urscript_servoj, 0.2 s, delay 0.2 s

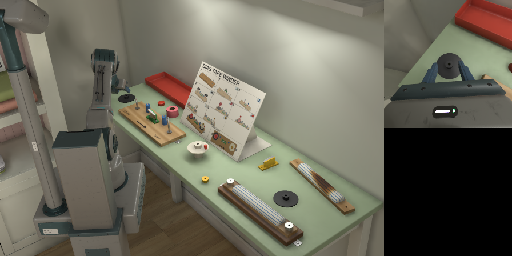R joints 0 60 14 70 -79 27 -93, 842 41 60, 67 -21 -71, -30 -95 1, 52. Torso joints 580. Base. Camera -1304 -386 1141, 85 4 -53, 0 -100 -6
servoj([-0.0009, 1.0471, 0.2508, 1.2279, -1.3809, 0.4697, -1.6256])
rq_move(135)
set_torso([0.580])
set_base([0.000, 0.000, 0.0000])

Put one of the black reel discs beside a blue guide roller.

servoj([-0.0008, 1.1466, 0.2418, 1.1272, -1.3808, 0.4533, -1.6551])
rq_move(173)
set_base([0.000, 0.000, 0.0004])
